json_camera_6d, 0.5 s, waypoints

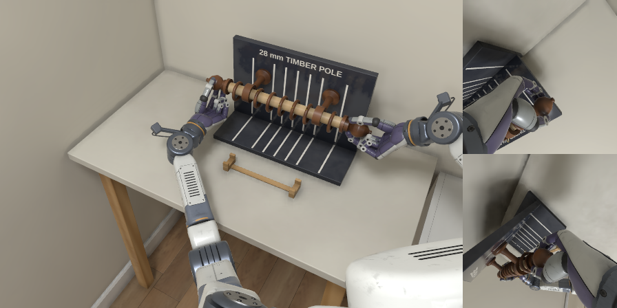R 299 -67 1024, -87 -34 36, 9 61 79, 23, tips 15 27 124, 24 64 125, 6 66 125, -10 42 56, -22 42 51. L -42 -195 1166, 33 -94 -9, -37 -4 -93, 37, tips 14 -20 125, 24 -72 126, 6 -72 125, -10 -41 57, -22 -42 51. Base. Camera 866, -2 -70 -71
{"right": {"position": [0.299, -0.067, 1.024], "rotation": [0.488, -0.715, 0.501, 0.089, 0.611, 0.786], "gripper": 0.023, "thumb": [0.015, 0.027, 0.124], "index": [0.024, 0.064, 0.125], "middle": [0.006, 0.066, 0.125], "ring": [-0.010, 0.042, 0.056], "little": [-0.022, 0.042, 0.051]}, "left": {"position": [-0.042, -0.195, 1.166], "rotation": [-0.867, -0.339, 0.365, -0.373, -0.044, -0.927], "gripper": 0.037, "thumb": [0.014, -0.020, 0.125], "index": [0.024, -0.072, 0.126], "middle": [0.006, -0.072, 0.125], "ring": [-0.010, -0.041, 0.057], "little": [-0.022, -0.042, 0.051]}, "base": [0.000, 0.000, 0.000]}

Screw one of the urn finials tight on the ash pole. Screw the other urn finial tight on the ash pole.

{"right": {"position": [0.300, -0.067, 1.025], "rotation": [0.424, -0.888, 0.181, 0.259, 0.310, 0.915], "gripper": 0.030, "thumb": [0.015, 0.024, 0.123], "index": [0.024, 0.068, 0.125], "middle": [0.006, 0.070, 0.125], "ring": [-0.010, 0.041, 0.057], "little": [-0.022, 0.041, 0.051]}, "left": {"position": [-0.041, -0.197, 1.164], "rotation": [-0.864, -0.338, 0.374, -0.237, -0.382, -0.893], "gripper": 0.044, "thumb": [0.014, -0.017, 0.125], "index": [0.024, -0.076, 0.126], "middle": [0.006, -0.076, 0.125], "ring": [-0.009, -0.040, 0.058], "little": [-0.021, -0.041, 0.053]}, "base": [0.000, 0.000, 0.000]}
